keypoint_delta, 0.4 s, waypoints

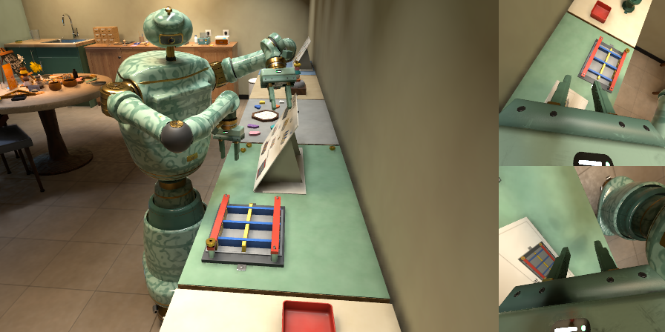R -84 554 1190, 1 100 0, -93 1 36, 46. L 99 320 1066, 10 77 -63, -99 0 -16, 40. Base. Camera 652, -1 45 89, 100 2 0

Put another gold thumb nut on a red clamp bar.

R500500500499499501499499501 L500500500501500501501500501 B499500600
